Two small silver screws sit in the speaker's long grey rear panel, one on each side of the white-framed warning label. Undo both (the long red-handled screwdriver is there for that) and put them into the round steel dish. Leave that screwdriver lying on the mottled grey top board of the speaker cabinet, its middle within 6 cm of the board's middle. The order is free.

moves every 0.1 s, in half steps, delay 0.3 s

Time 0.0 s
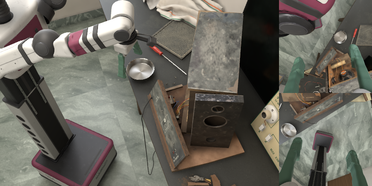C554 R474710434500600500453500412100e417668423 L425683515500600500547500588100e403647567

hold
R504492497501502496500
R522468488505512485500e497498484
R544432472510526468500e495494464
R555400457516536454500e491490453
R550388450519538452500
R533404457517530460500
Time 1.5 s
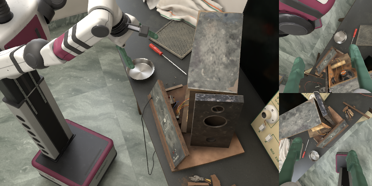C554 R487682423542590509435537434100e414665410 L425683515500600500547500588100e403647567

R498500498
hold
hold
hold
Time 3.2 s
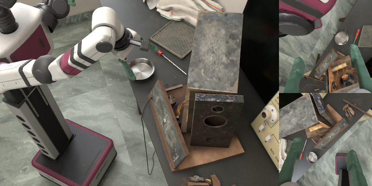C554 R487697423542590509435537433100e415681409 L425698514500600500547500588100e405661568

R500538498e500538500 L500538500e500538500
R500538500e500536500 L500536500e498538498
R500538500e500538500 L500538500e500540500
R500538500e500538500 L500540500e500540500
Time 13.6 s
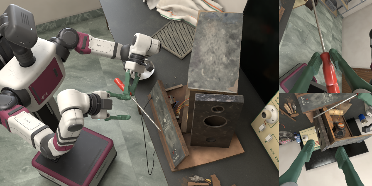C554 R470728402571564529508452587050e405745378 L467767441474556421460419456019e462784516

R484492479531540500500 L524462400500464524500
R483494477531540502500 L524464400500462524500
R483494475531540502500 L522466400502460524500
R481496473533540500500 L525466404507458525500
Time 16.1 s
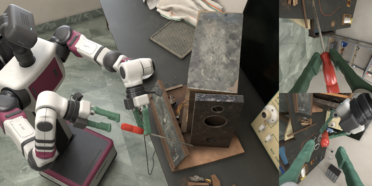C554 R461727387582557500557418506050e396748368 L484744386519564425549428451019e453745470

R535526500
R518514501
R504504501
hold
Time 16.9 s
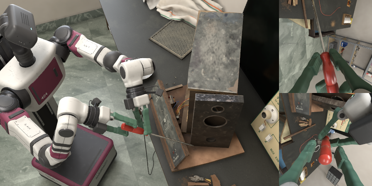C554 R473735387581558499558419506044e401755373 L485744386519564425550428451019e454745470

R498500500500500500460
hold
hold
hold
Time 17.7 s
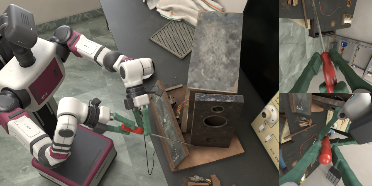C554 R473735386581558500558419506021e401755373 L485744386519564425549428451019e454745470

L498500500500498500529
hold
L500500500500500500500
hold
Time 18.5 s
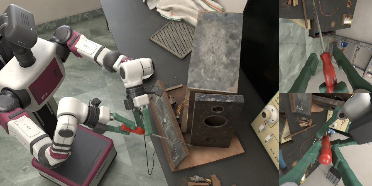C554 R473735386581558499558419506021e401755373 L485744386519564426550428451039e453745470

L496490511
L491474530
L490464543
L490464543
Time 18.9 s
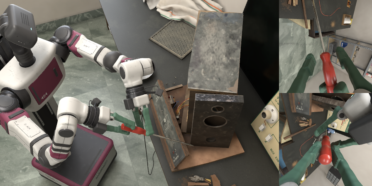C554 R473735386581558499558419506021e401755373 L485744386519564426550428451048e453745470

L492474532
hold
hold
hold
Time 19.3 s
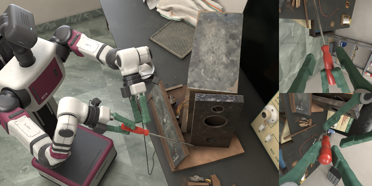C554 R473735387581558500558419506021e401755373 L483736394519564425550428452048e456745473

L498500500
hold
hold
hold
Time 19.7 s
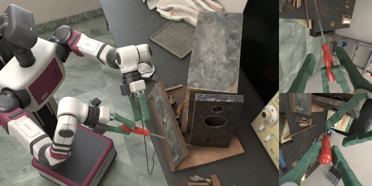C554 R473736386581558500558419506021e401755373 L482736395519564426550428451048e457744474

hold
L502500500
hold
hold
hold
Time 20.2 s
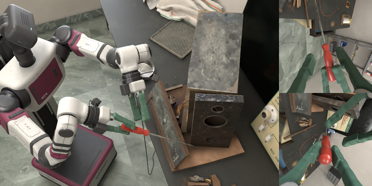C554 R473735386581558499558419506021e401755373 L482736395519564426550428451048e457744474

R481524497512504500500 L500498502
R462552493526508499500 L502498502
R447570489535510500500 L502498500500498498500
R436578494537510501500 L502500500502498498500
R431582501537512501500 L504500501
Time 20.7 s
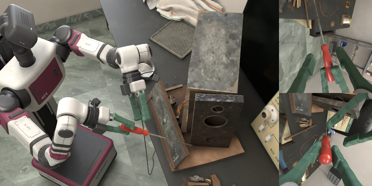C554 R472737386581558500558419502021e400757372 L483736395519564425550428451048e457744474

R431582511537512501500 L505498503502498498500
R435584520537512501500 L505498503
R442586527537514501500 L504500501500498500500
R462588536544514496500 L504500501500498500500
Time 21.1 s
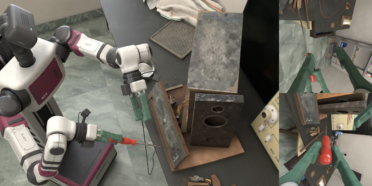C554 R459754385582556508556421476021e385772363 L484736395520564426550428451048e457744474

R482588544550514493500 L504500501
R497574541546514494500 L505500503
R506556531538510495500 L503500504500498498500
R507530517522504498500
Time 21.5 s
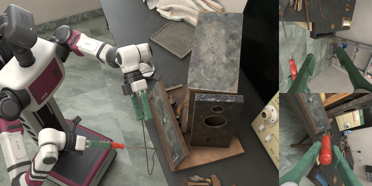C554 R447773391584551515551432448021e365788361 L485736395522565427550428451048e457743474

L500500500
hold
hold
R502506502
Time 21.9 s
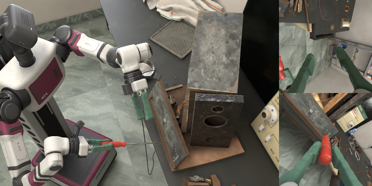C554 R447786397588543522544447427021e359803370 L485736396523564427550428452048e457744474

R507512503
R511514502
R513514502
R511512502
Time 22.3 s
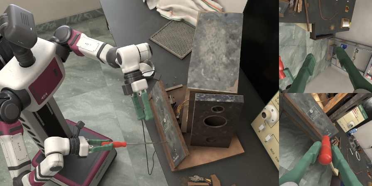C554 R448786397587543522544448427021e359804370 L485736396523564427550428452048e457743474

R511508502
R509504502
R507502503
R507502503
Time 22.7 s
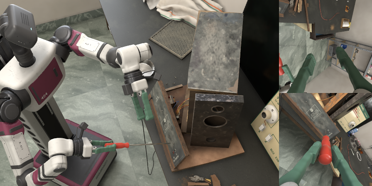C554 R450789398587543522544448427021e360807374 L485736396523564427550428452048e457743474

R507502503
R506502501
R506502501
R504502501
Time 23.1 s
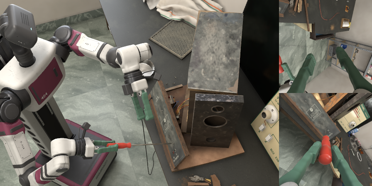C554 R452790398587543522544448427021e362808376 L485736396523564427550428452048e457743474

hold
hold
R506502501460482491500 L502500502
R506502501419464482500
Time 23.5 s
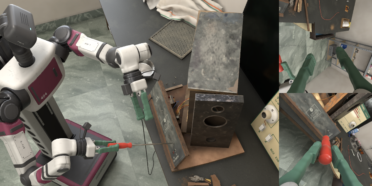C554 R453791398588543522544448427021e363809377 L485736396523564427549428452048e457743474

R506504501407458479500
R506504501404456477500
R508504501402456477500 L504502499
R508502501403456479500
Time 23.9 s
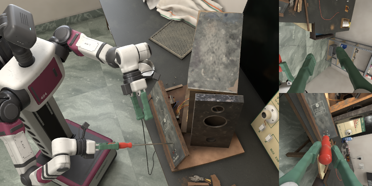C554 R453791399588543521548422461021e364809377 L485735396523564427549428452048e457743474

R508502499405456479500
R508504499405456479500
R508504501402456477500
R508504501402456477500
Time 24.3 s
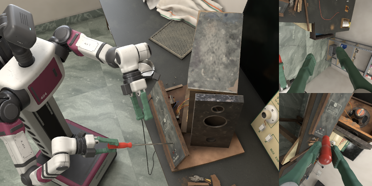C554 R453791399588543519534414538021e364809377 L484735396523564427549428452048e457743474

R508504501403456479500
R508504501405456479500 L506502501
R508504499405456479500
R508504499405456479500
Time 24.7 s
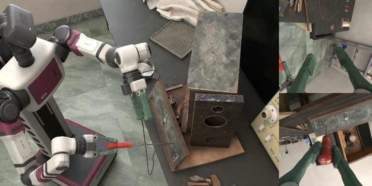C554 R453791399589542519499460592021e363809378 L484735396523564427549428452048e457743474

R508504501404458477500
R508504501404458477500
R508502501404458477500
R508502501404458477500
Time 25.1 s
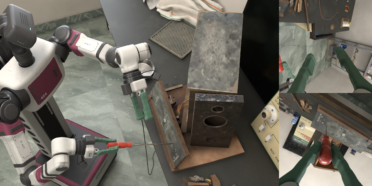C554 R453790399589541520466532588021e362810377 L485735396523564427549428452048e457743474

R508504501404458477500
R510504498404456477500 L504502501
R510502498404456477500
R508502501404458477500
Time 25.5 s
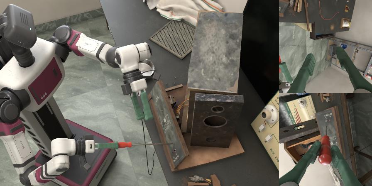C554 R452790399589540521455584530021e362810378 L485735396523564427549428452048e457743474

R508502501404458477500
R508502501404458477500
R508504501404456477500
R506504501410460478500
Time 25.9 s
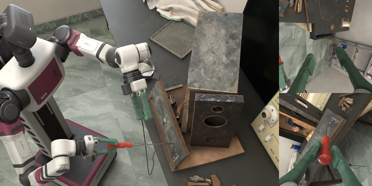C554 R452791399589540522474584453021e362809377 L485736396523564427549428452048e457743474

R500500498444476486500
R493494497485496497500
R491494498536518508500
R494494499576536516500
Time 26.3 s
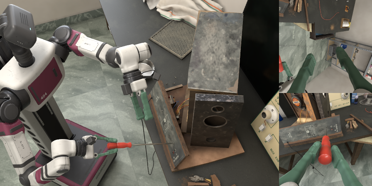C554 R452791399588541523506538408021e362809377 L485736396523564427549428452048e457743474

R496496499593544521500
R498496498596546523500
R500498500596546523500
R500498502595544521500
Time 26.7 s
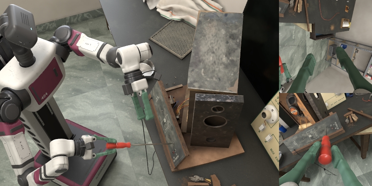C554 R451790398589540522488568427021e360808375 L485736396523564427550428452048e457743475

R500496502597544521500
R500496500597546521500
R500496500595546521500
R500498500596544523500
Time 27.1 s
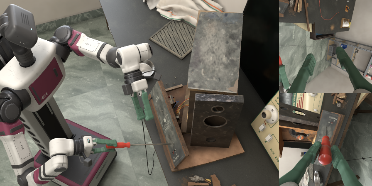C554 R451789398589540521459591500021e360808375 L485736396523564427550428452048e457743474

R500498500598544523500
R498498500598546523500
R498498500595546521500
R498496500595546521500
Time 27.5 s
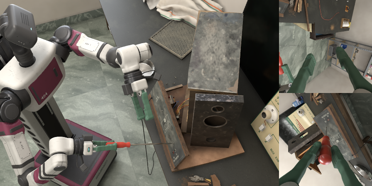C554 R451789398589541519459556572021e361808375 L485736396523564427550428452048e457743474

R500496502596546523500
R500498500596546523500
R500498500597546521500
R498498500597546521500
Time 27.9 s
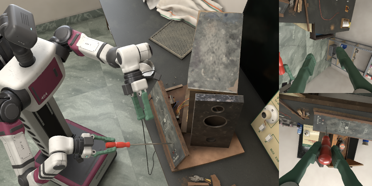C554 R451788398589542518488484598021e362807375 L485736396523564427550428452048e457743474

R498498500595544521500
R498496502595544521500
R500496502596546523500
R500498500596546523500
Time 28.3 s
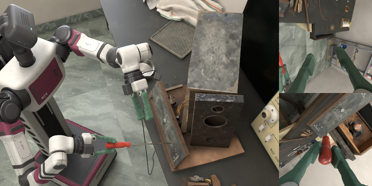C554 R451788398588543519525423559021e362806374 L485736396523564427550428452048e457743474

R500498500597546521500
R498500500597546521500
R498500500596544523500
R500498500596544523500
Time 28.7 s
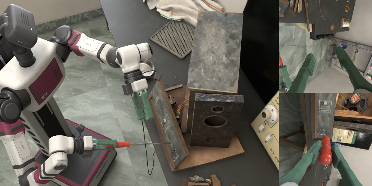C554 R451787398588544520547414481021e363806373 L485736396523564427550428452048e457743474

R500498500596546523500
R500500502589542520500
R498500502555526512500
hold
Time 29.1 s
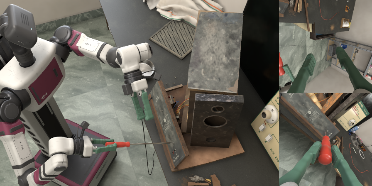C554 R451787398588543522540462416021e362806373 L485736396523564427550428452048e457743474

R500498500502502500500
hold
hold
R498504502
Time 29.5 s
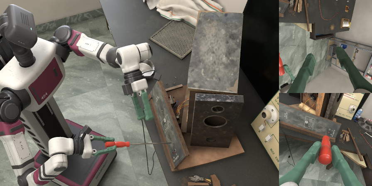C554 R451787398588542522527495404021e362806373 L485736396523564427550428452048e457743474

R497510505
R499512504
R503510506
R505506505
R507504503
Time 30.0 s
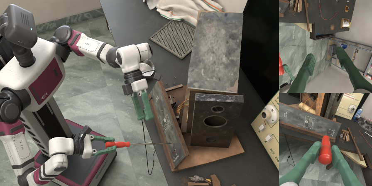C554 R451789399588542522526495404021e361807374 L485736396523564427550428452048e457743474

R511504502
R511504502
R509504502
hold
